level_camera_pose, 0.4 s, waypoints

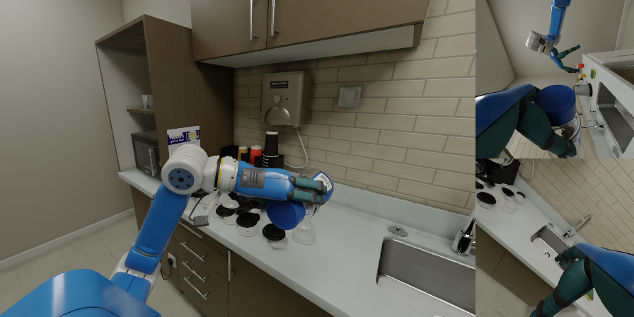R 320 279 119, 0 100 0, 67 0 74, 96, tips 15 -12 123, 21 106 124, 4 106 125. L 120 190 341, 73 50 47, -68 39 62, 71, tips 15 -1 125, 21 -87 126, 5 -87 125. Base. Head 42 17. Camera 542, 0 30 95, 100 0 0
R580570280500600500567500574096t500500500i500500500m500500500 L530547335573550547432539562071t500500500i500500500m500500500 B500500500 E500500

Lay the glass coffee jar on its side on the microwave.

R580570279500600500567500574096 L530547335573550547432539562055t500455495i499532495m500516497 B498511501
